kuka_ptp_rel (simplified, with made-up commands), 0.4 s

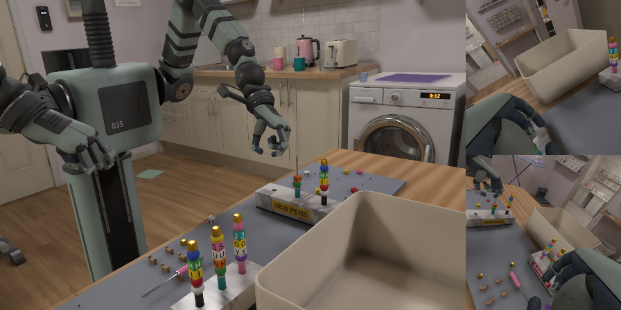R joints 133 70 71 103 65 -28 -62, 470 -274 221, -14 32 -94, 91 42 0, 14, tips 14 21 90, 14 57 92, 5 37 62, -8 34 55. L joints 150 -6 5 110 -15 3 22, 552 62 154, 3 -40 -91, -100 -2 -2, 13, tips 14 -21 90, 14 -58 92, 5 -36 62, -8 -34 55. Torso joints 643. Base. Camera 1002 -510 410, -66 68 -32, 74 67 -8

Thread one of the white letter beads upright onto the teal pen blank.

R: PTP_REL {A1 -0.15, A2 -0.25, A3 -0.03, A4 -0.13, A5 -0.15, A6 0.06, A7 0.09}
R: GRIP(13.8)
L: PTP_REL {A1 -3.44, A2 -2.92, A3 13.58, A4 10.85, A5 11.25, A6 14.90, A7 5.08}
L: GRIP(13.8)
